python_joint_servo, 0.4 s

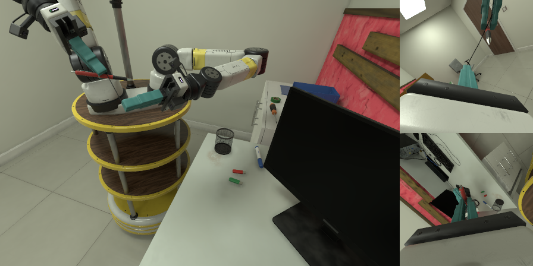R joints 5 -28 -7 143 41 39 36, 412 -128 422, 59 45 -67, -74 -2 -67, 8. L joints 62 79 86 134 -153 -4 -167, 514 -86 368, 26 -97 0, -59 -16 -79, 0. Camera 938 -121 571, -72 39 -58, 45 89 5
right.servo_j([0.092, -0.493, -0.127, 2.491, 0.713, 0.675, 0.624])
right.gripper.move(0.008)
left.servo_j([1.076, 1.374, 1.507, 2.331, -2.672, -0.069, -2.914])
left.gripper.move(0.000)

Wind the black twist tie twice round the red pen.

right.servo_j([0.101, -0.487, -0.086, 2.446, 0.669, 0.685, 0.643])
right.gripper.move(0.000)
left.servo_j([1.073, 1.372, 1.506, 2.330, -2.616, -0.070, -2.858])
